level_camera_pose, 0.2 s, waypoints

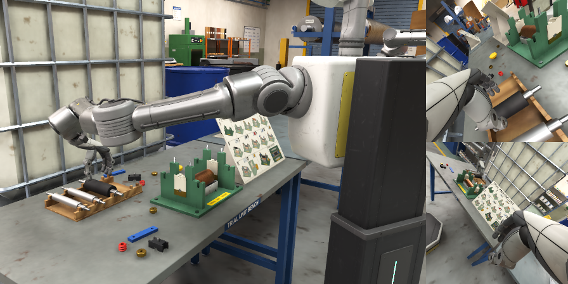R 630 188 1502, 0 100 0, -98 0 18, 34, tips 14 26 134, 25 76 136, 7 76 136, -11 76 131. L -391 446 1190, 0 100 0, -55 0 -83, 61, tips 12 -12 134, 25 -89 136, 6 -89 135, -11 -90 131. Base. Camera 539, 1 26 97, 100 -2 0
R657547625500600500402500518034t500500500i500500500m500500500r500500500 L402612548500600500445500417061t500500500i500500500m500500500r500500500 B500500500

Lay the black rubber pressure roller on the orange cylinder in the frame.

Rm500499500 L403615548500600500445500417061
